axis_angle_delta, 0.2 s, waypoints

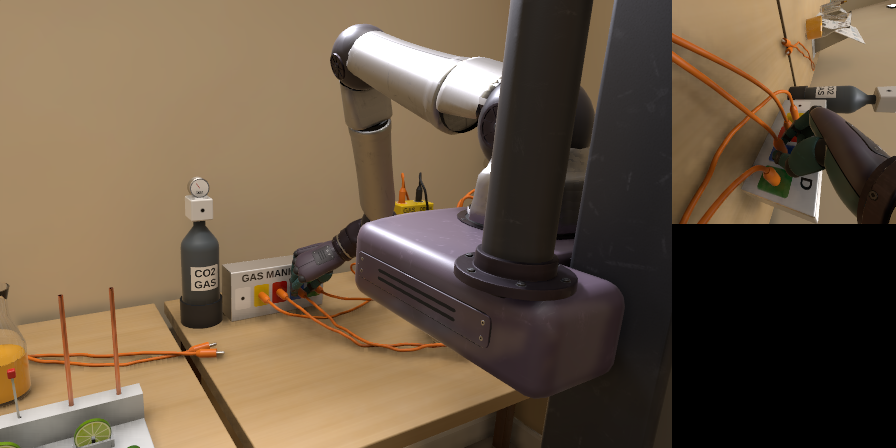R 619 -15 832, 63 1 -77, -2 100 -1, 1, tips 18 36 124, 16 60 125, 6 45 63, -10 42 56, -22 42 51. Base. Camera -303 462 1253, 83 -50 -25, -51 -86 4

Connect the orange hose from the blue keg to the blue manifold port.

position: 1.2 -0.1 0.2; rotation: -0.20 -0.95 -0.22 0.8; gripper: 0.0; thumb: 0.1 2.7 -1.3; index: 0.6 -3.0 -1.4; middle: 0.0 0.0 0.0; ring: 0.0 0.0 0.0; little: 0.1 0.0 0.0
